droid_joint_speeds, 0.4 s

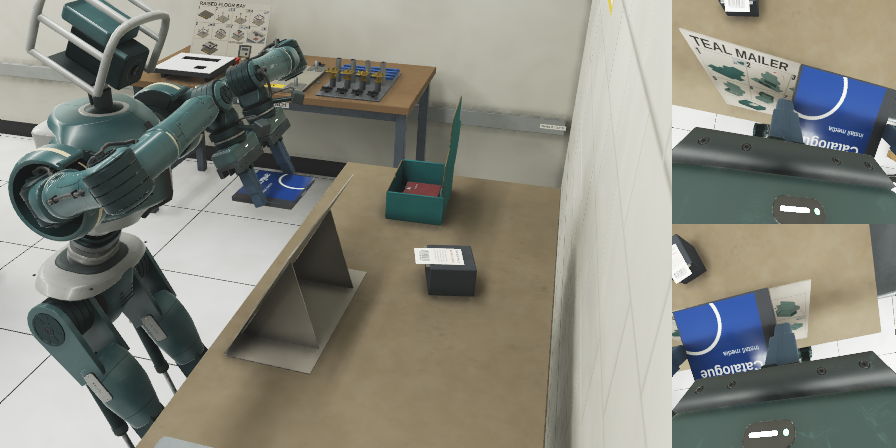R joints 118 32 -85 118 -85 96 -92, 400 -82 1147, 42 -2 -91, -2 -100 2, 0. L joints 117 31 -84 118 95 -96 87, 402 77 1146, 42 2 -91, 1 -100 -2, 0. Torso joints 393. Base. Camera 890 -1263 1757, -24 85 -46, 96 28 1

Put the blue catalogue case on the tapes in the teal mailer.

[0.00, 0.00, 0.00, 0.00, 0.00, 0.00, 0.00, 1.00, 0.00, 0.01, 0.00, 0.00, 0.00, 0.00, 0.00, 1.00, 0.000, 0.024, 0.152, 0.007]
